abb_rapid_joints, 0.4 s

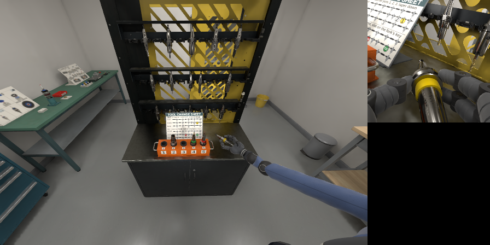R joints 12 63 -46 96 17 6 138, 824 -454 76, 91 39 -16, 42 -89 19, 31, tips 0 -30 176, 15 23 177, -15 23 178. Torso joints 863. Base. Camera 141 -21 841, 78 -10 -62, -13 -99 -1
MoveAbsJ [11.6,63.2,-46.2,95.7,17.0,5.8,137.5], vmax, fine, tool0;
g_MoveTo 31.0;
Set_thumb [0.0,-30.4,175.7];
Set_index [15.2,23.0,177.0];
Set_middle [-15.2,23.1,177.6];
Set_torso [862.7];
Set_base [0.0,0.0,0.0];

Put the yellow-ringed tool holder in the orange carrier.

MoveAbsJ [20.2,64.2,-49.0,89.4,4.3,23.4,136.2], vmax, fine, tool0;
g_MoveTo 16.3;
Set_thumb [0.0,-9.6,168.7];
Set_index [15.2,7.6,172.0];
Set_middle [-15.2,5.6,170.9];
Set_torso [864.0];
